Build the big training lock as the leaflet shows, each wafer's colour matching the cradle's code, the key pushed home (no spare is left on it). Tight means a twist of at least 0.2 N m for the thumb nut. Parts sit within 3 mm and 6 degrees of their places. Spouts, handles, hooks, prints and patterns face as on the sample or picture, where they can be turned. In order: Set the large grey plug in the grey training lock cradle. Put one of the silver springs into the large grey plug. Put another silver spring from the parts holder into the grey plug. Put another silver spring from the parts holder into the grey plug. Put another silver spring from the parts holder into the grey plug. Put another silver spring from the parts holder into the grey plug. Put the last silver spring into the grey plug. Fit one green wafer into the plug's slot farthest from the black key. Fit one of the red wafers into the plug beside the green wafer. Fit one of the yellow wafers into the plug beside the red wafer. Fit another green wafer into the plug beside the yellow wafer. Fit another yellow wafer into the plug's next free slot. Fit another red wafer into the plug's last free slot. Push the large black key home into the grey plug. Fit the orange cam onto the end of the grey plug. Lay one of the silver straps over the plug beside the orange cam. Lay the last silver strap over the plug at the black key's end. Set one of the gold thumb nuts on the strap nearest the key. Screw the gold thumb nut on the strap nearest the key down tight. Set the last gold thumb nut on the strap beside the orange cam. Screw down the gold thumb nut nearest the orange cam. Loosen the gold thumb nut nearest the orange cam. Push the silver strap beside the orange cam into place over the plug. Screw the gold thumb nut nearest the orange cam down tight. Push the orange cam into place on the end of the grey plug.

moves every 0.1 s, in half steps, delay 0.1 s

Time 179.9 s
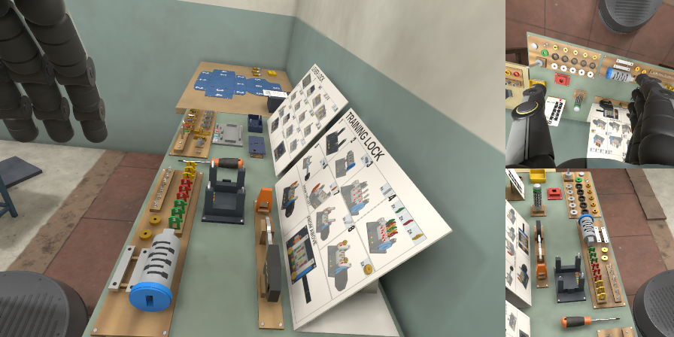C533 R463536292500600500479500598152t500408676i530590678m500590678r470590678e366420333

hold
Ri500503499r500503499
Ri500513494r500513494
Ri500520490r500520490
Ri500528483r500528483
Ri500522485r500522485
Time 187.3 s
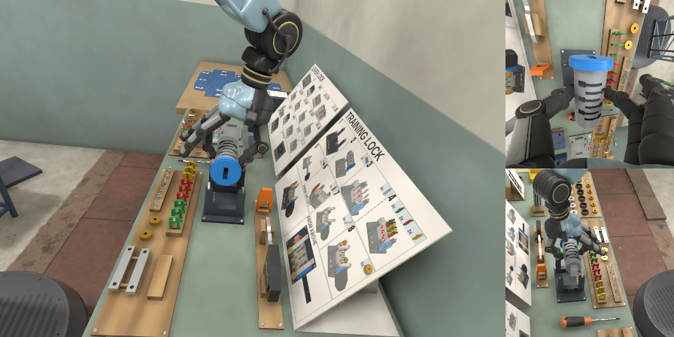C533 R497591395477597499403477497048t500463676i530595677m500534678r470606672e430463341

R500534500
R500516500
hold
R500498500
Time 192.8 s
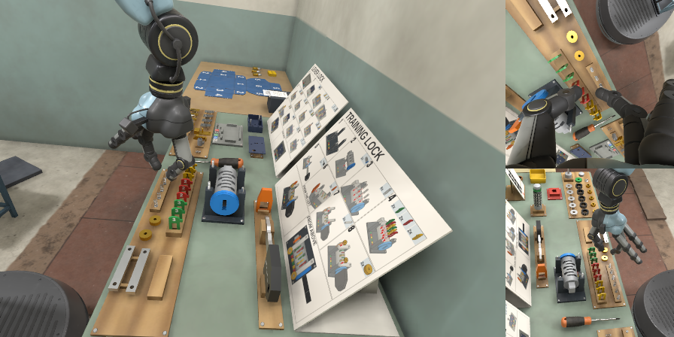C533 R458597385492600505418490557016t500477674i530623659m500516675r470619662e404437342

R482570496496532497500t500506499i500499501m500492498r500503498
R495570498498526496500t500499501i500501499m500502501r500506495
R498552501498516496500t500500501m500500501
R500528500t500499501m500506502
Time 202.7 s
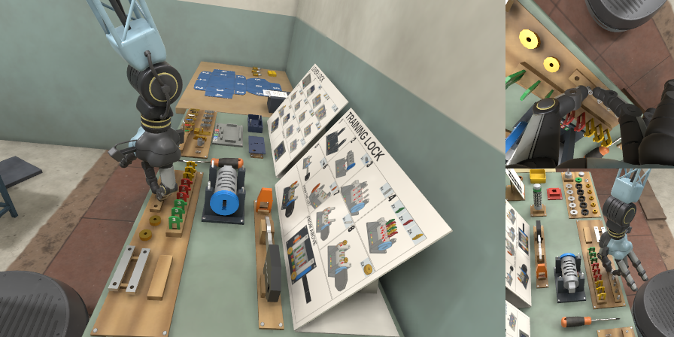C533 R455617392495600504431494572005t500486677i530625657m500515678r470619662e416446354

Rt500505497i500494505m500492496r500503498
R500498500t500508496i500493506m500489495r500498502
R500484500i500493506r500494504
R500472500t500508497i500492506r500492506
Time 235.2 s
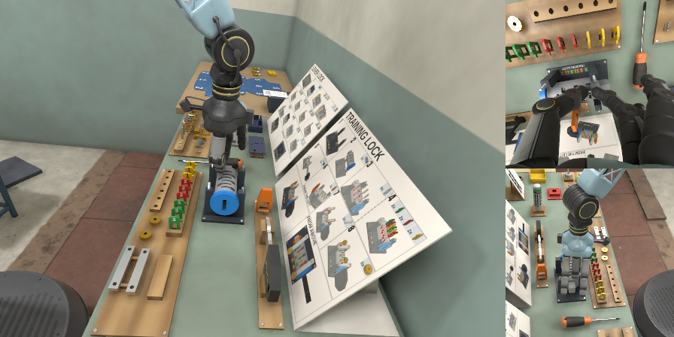C533 R493600404501600506518494598006t500485676i530598675m500514679r470599675e418448367

R500502500t500499500
Rt500497500m500503500
Rt500494500i500509495m500505500r500508495
Rt500496500i500515491r500514491
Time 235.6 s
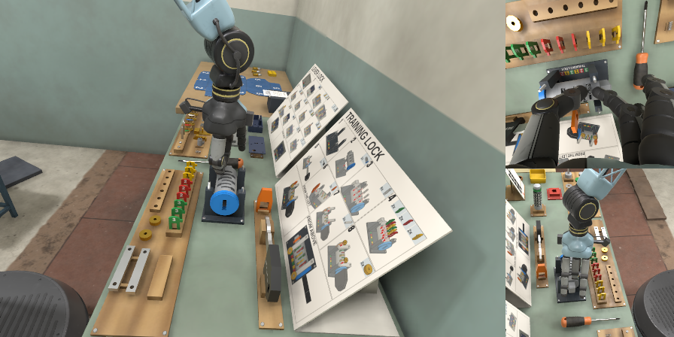C533 R493601405501600506518494598009t500483676i530598675m500516679r470599675e419448367

R500498500i500516490m500502500r500519487
R500490500i500514490r500516489
R500478500500496500500i500512490r500512491
R499464498500482500500t500496500i500510492m500503500r500507494
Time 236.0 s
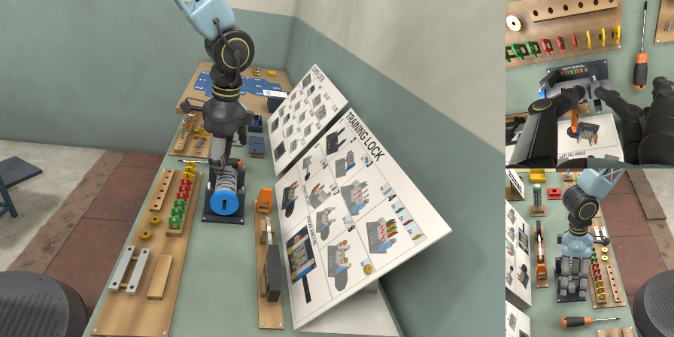C533 R493599405501600506517494598016t500480676i530616664m500519679r470620661e417447366

R497460495500466500500t500493500m500507500
R490470481500456500500t500490500m500510500
R479486466500448500500t500490499m500509499r500504497
R465498448500438500500
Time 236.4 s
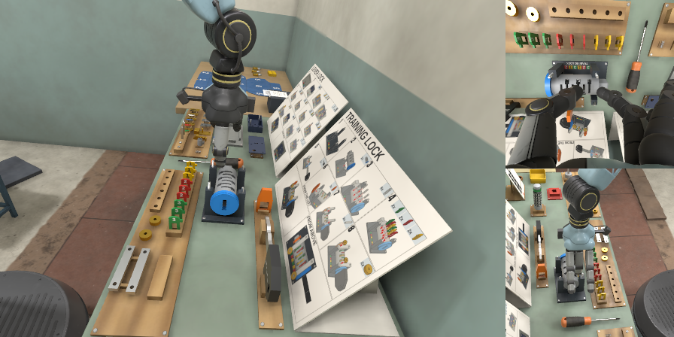C533 R491592402500600506490494599030t500473676i530625657m500526679r470621660e414444359

R456504435498428501500t500496500r500503497e482486446
R451504426497422499500r500501499
R451504424497418499500
R451506426498420501500
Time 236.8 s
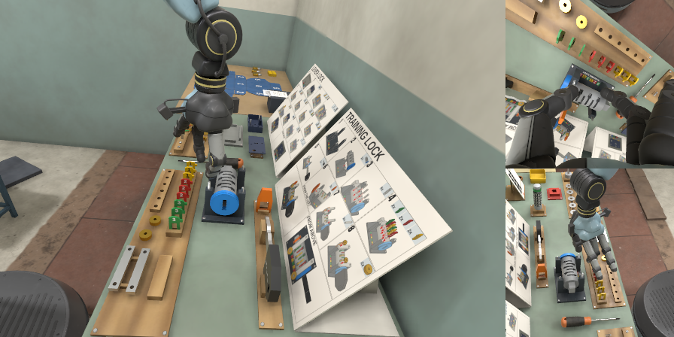C533 R481593388498600504439495579040t500467676i530624657m500530678r470625657e410440346

R454512431498422501500
R465526448500424500500
R477540465500428500500
R489552483498438501500
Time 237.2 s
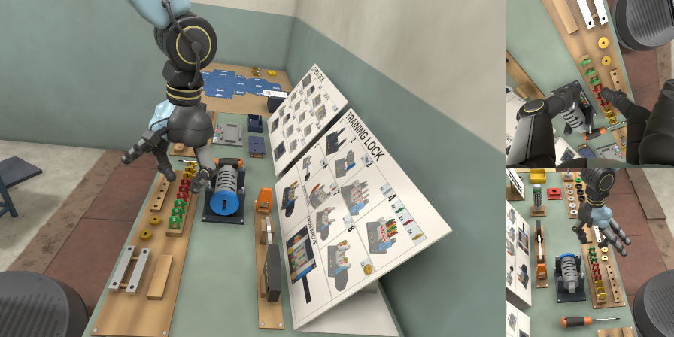C533 R472597374497600502405496531040t500467676i530624657m500530678r470625657e409442334

R498552496498448501500
R500544500500466500500
R500530500500486500500
R500516500499496498500
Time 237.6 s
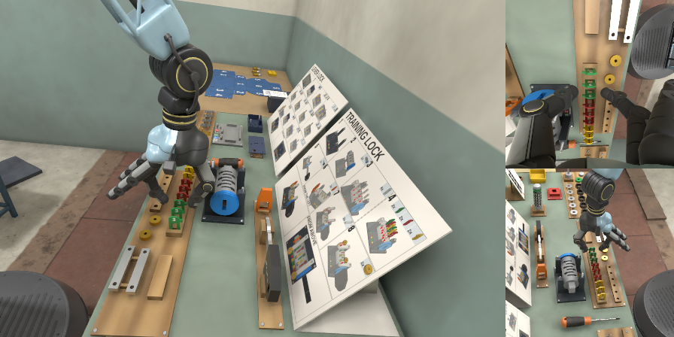C533 R472607373496600500400496497040t500467676i530624657m500530678r470625657e415448331

hold
hold
hold
hold
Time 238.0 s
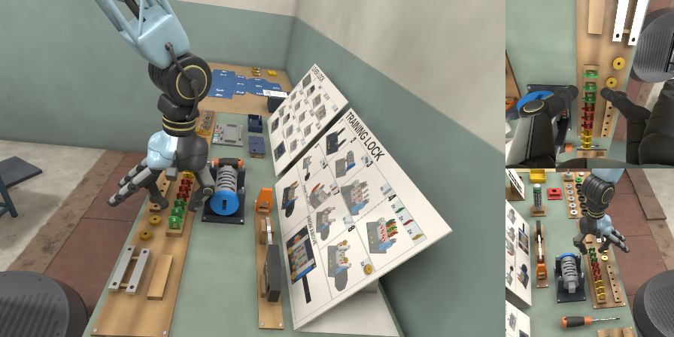C533 R472608373497600500400497496040t500467676i530624657m500530678r470625657e415448332

hold
hold
R498508501
R498518501
R498522501
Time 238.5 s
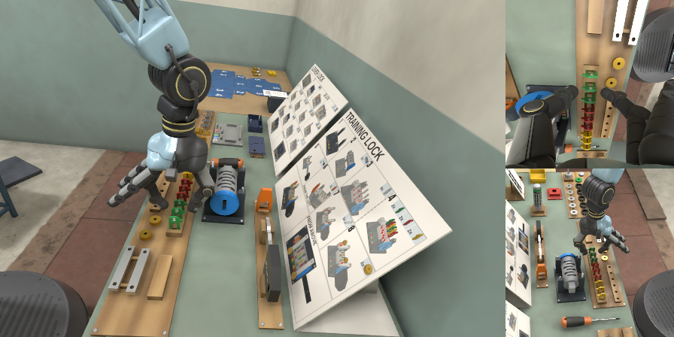C533 R471610373496600500400496497040t500467676i530624657m500530678r470625657e416449332

R500520500t500502500m500499500
R500512500t500505500m500495500
Rt500505500m500492500
Rt500505500m500496500
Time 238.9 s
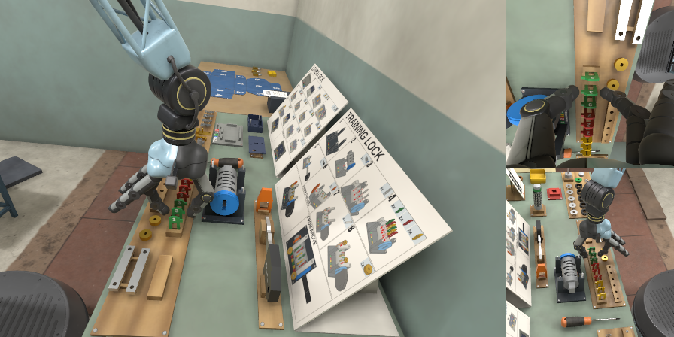C533 R472613373497600500400497497033t500470676i530624657m500526678r470625657e418451333

R500500500t500505500m500496500
Rt500505500m500496500
Rt500503499m500496499r500499501
Rt500506498i500497503m500489497r500494505
Rt500510496i500493506m500483494r500493506
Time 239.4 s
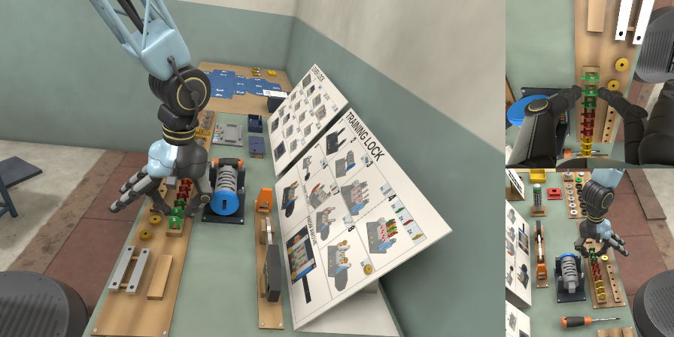C533 R472613373497600500400497497026t500474676i530624657m500524678r470624657e418451333

R499498498t500510496i500491508m500483494r500493506
R499482498t500512496i500492506m500482493r500492506
R500466500500502500500i500491506r500492506
R500466500500506500500i500494504r500492506
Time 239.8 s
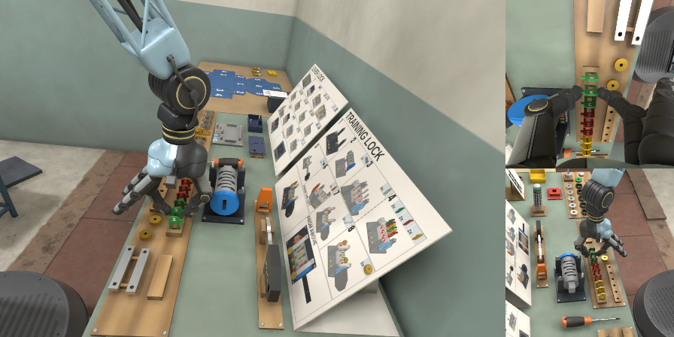C533 R471611373497600500400497497024t500475675i530613667m500522678r470615665e416449332

R500474500500514500500i500498501m500482494r500492505
R501476502498534501500r500492505
R499468503495554503500
R499460503493570504500r500493504
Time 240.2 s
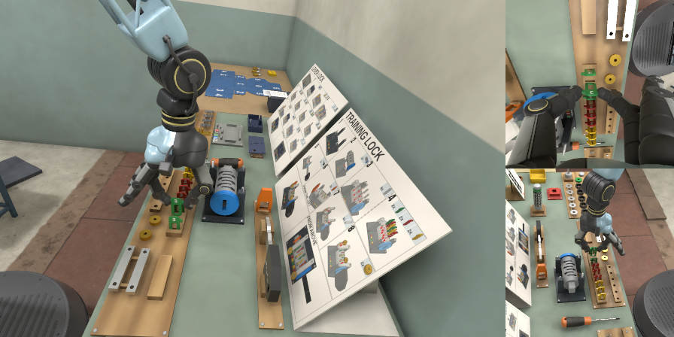C533 R472604373496600499401496516024t500475675i530603673m500522678r470605671e412444336

R503458501492580502500
R507462505493584504500
R515470515494584506500
R524482524495586507500i500505497r500498501
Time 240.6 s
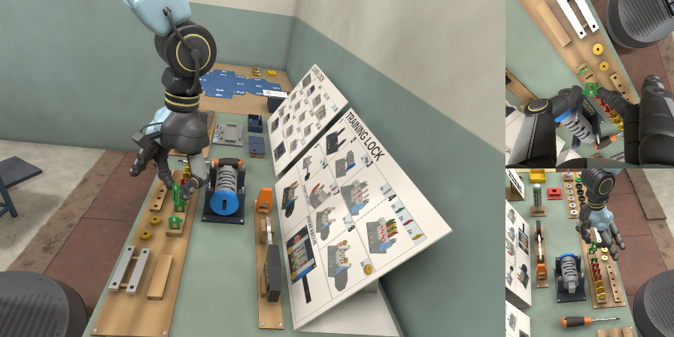C533 R472596374492600498428496570024t500475675i530603674m500522678r470600674e408440345

R529490530497586506500
R531496533498584508500
R531496533498584508500
R531496533499584507500
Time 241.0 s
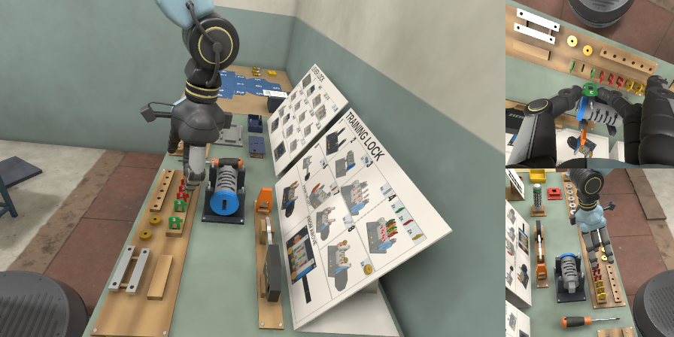C533 R479594381486599502486496599024t500475675i530607671m500522678r470599675e413443352

R530496534501584506500
R531496533504586507500
R530496531504586507500
R530496531506584506500
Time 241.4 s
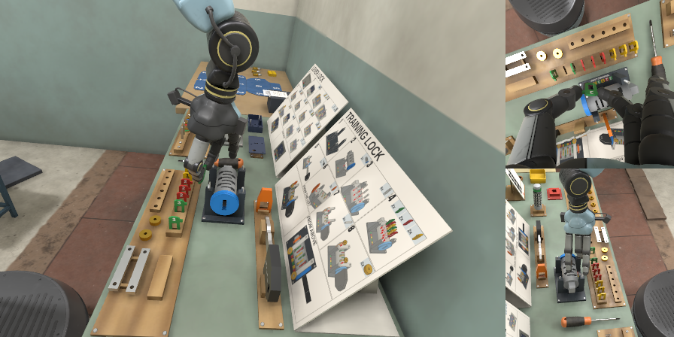C533 R486593388485598512550497587024t500475675i530607671m500522678r470598675e416445357

R529496532507584505500
R529496532506584503500
R528494531506582503500
R524494528507572501500
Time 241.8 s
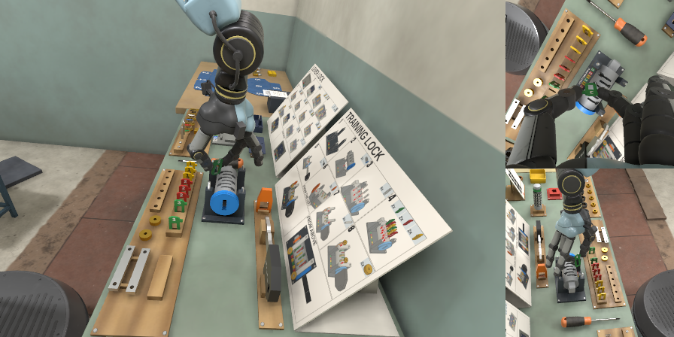C533 R492592396493597524592497540024t500475675i530607671m500522678r470598675e415445361

R518498522506556499500
R511506512504534500500
R504514507502516499500
hold
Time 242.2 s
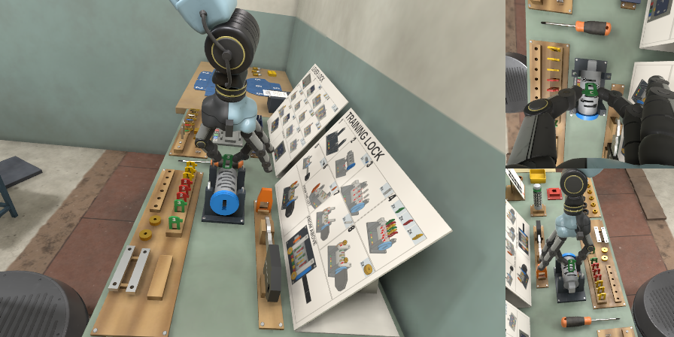C533 R496592400501596528600497504024t500475675i530607671m500522678r470598675e415444364

hold
hold
R500500500
hold
